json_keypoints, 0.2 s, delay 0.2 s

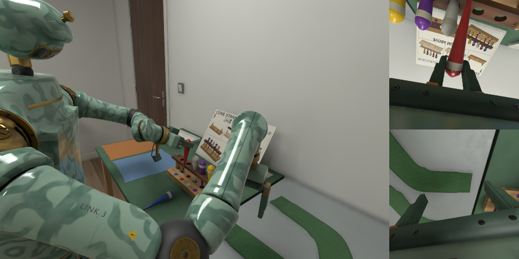R 539 -228 172, -2 1 -100, -56 83 2, 110. L 524 116 209, 86 22 -46, -26 97 -1, 29. Base. Camera 264 -565 520, 37 87 -32, 92 -38 2
{"right": {"points": [541.2, -229.1, 291.7, 575.3, -282.2, 170.7, 502.1, -174.8, 172.7]}, "left": {"points": [420.2, 89.1, 263.7, 517.2, 139.6, 208.5, 529.8, 92.1, 209.1]}, "base": [0.0, 0.0, 0.000]}

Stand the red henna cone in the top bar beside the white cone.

{"right": {"points": [541.3, -229.0, 291.7, 575.4, -282.2, 170.7, 502.2, -174.8, 172.7]}, "left": {"points": [427.3, 117.0, 262.0, 532.7, 168.5, 227.8, 544.5, 123.6, 228.0]}, "base": [0.0, 0.1, 0.000]}
